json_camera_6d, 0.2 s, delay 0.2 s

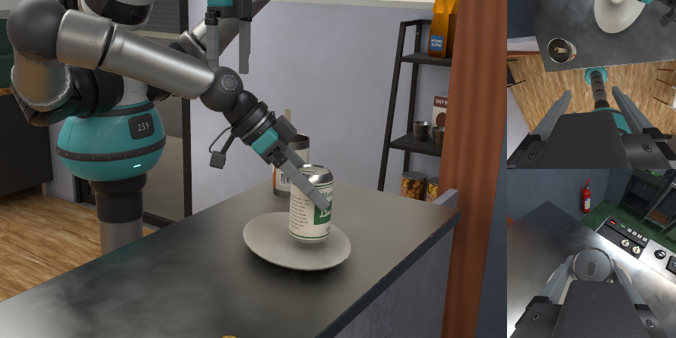R 106 40 993, 68 71 18, -6 30 -95, 65. L -46 -185 1168, -1 95 31, -59 25 -77, 80. Camera 1679, 1 -95 -31
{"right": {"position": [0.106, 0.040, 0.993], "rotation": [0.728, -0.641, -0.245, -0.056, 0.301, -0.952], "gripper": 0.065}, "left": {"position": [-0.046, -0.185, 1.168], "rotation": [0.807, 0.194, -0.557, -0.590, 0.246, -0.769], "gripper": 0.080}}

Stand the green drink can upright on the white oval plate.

{"right": {"position": [0.108, 0.052, 0.998], "rotation": [0.724, -0.647, -0.237, -0.048, 0.296, -0.954], "gripper": 0.080}, "left": {"position": [-0.041, -0.179, 1.169], "rotation": [0.848, 0.137, -0.511, -0.528, 0.295, -0.796], "gripper": 0.038}}
